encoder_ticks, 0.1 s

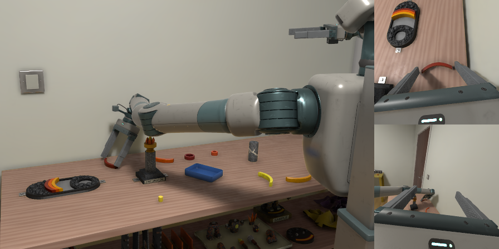R joints 84 40 -42 116 -81 45 2, 557 -9 543, 26 96 -7, 96 -26 8, 128. L joints 71 47 -65 47 -136 102 112, 649 702 26, -24 47 -85, 89 46 0, 118. Torso joints 634. Base. Camera -807 608 552, 96 -15 -25, -15 -99 2
3001,2502,1568,3370,1129,2564,2068,128,2861,2582,1306,2581,498,3208,3321,118,634,0,0,2048

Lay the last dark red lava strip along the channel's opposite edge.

3001,2502,1568,3370,1129,2564,2067,128,2861,2581,1306,2582,498,3209,3322,98,634,0,0,2048
